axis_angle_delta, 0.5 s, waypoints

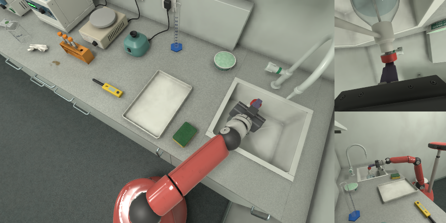R 355 -589 956, 52 -83 -21, 85 53 0, 0. Camera 155 -191 1560, 39 -6 -92, -24 -97 -4

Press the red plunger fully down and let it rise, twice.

position: 0.1 -0.2 -1.8; rotation: 0.86 0.47 0.17 1.8; gripper: 0.0
